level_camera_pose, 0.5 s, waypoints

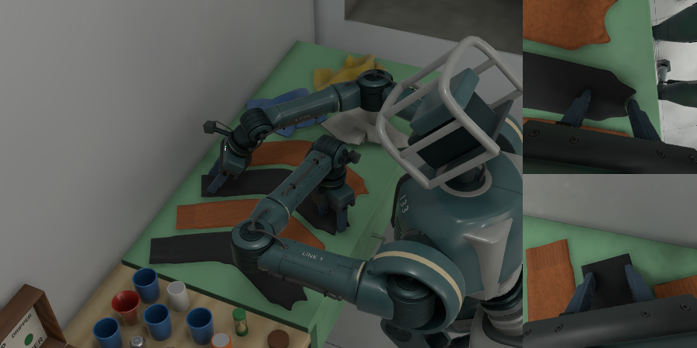R -233 1376 1450, -57 82 1, 1 0 100, 48. L 50 1380 1300, 0 100 0, 57 0 -82, 58. Base. Camera 2174, -6 68 73, 100 8 0
R442844613443582501501500600048 L513845575500600500557500418058 B500500500

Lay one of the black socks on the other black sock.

R442845613443582501501500600042 L512846575500600500557500418052
